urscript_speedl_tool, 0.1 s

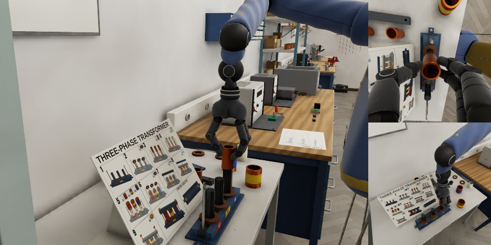R 145 366 1008, 1 100 0, 91 -1 -41, 29, tips 0 -26 176, 15 25 178, -15 25 178. Base. Camera 551, 0 26 97, 100 -1 0

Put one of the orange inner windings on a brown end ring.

speedl(in_tool([0.005, -0.005, 0.014, 0.00, 0.00, 0.00]), a=5)
rq_move(232)
set_thumb([0.000, 0.000, 0.000])
set_index([0.000, 0.000, 0.000])
set_middle([0.000, 0.000, 0.000])
set_base([0.000, 0.000, 0.00])
